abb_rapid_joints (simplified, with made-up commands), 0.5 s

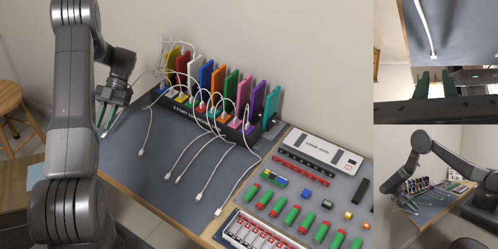R joints -42 70 56 21 105 21, 400 324 48, -79 -23 -57, 28 -96 0, 23. Torso joints 528. Base. Camera -119 -424 836, 58 46 -67, 60 -80 -2
MoveAbsJ [-41.5,70.2,56.4,21.1,104.6,20.8], v10, fine, tool0;
g_MoveTo 23.4;
Set_torso [528.2];
Set_base [0.0,0.0,0.0];

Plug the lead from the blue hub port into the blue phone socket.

MoveAbsJ [-41.4,73.2,55.3,21.3,102.5,20.1], v80, fine, tool0;
Set_base [0.0,-0.1,0.0];
